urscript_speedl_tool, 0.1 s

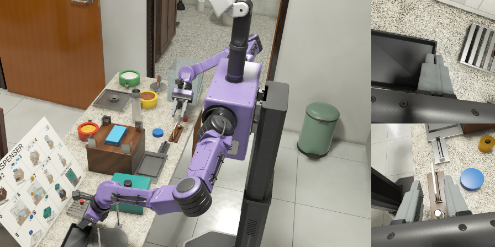R 22 1102 1641, -19 64 -74, -97 0 25, 34. L -307 1176 1033, -54 84 8, 15 0 99, 2. Base. Camera 1206, 3 57 82, 100 -5 0

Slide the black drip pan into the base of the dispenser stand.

speedl(in_tool([0.000, 0.000, 0.000, 0.00, 0.00, 0.00]), a=5) # right
rq_move(163) # right
speedl(in_tool([0.077, 0.024, -0.103, 0.00, 0.00, 0.00]), a=5) # left
rq_move(255) # left
set_base([0.000, 0.000, 0.00])
